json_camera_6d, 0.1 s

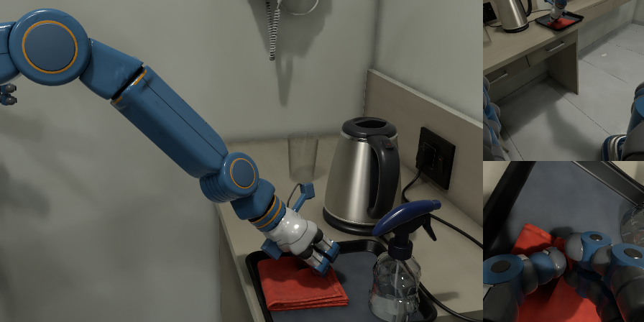R 130 166 852, 69 64 35, 45 0 -89, 0, tips 0 -10 110, 15 10 112, -15 11 113. L -561 -126 1081, 84 41 -34, -50 37 -78, 115, tips 0 72 116, 15 -71 117, -15 -71 117. Camera 1261, -1 -92 -39
{"right": {"position": [0.130, 0.166, 0.852], "rotation": [0.573, -0.767, 0.288, 0.450, 0.000, -0.893], "gripper": 0.000, "thumb": [0.000, -0.010, 0.110], "index": [0.015, 0.010, 0.112], "middle": [-0.015, 0.011, 0.113]}, "left": {"position": [-0.561, -0.126, 1.081], "rotation": [0.194, -0.831, -0.522, -0.500, 0.374, -0.781], "gripper": 0.115, "thumb": [0.000, 0.072, 0.116], "index": [0.015, -0.071, 0.117], "middle": [-0.015, -0.071, 0.117]}}

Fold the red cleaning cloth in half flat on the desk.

{"right": {"position": [0.131, 0.165, 0.850], "rotation": [0.573, -0.767, 0.288, 0.449, 0.001, -0.893], "gripper": 0.000, "thumb": [0.000, -0.008, 0.110], "index": [0.015, 0.008, 0.112], "middle": [-0.015, 0.010, 0.112]}, "left": {"position": [-0.561, -0.126, 1.081], "rotation": [0.194, -0.831, -0.522, -0.500, 0.374, -0.781], "gripper": 0.115, "thumb": [0.000, 0.072, 0.116], "index": [0.015, -0.071, 0.117], "middle": [-0.015, -0.071, 0.117]}}
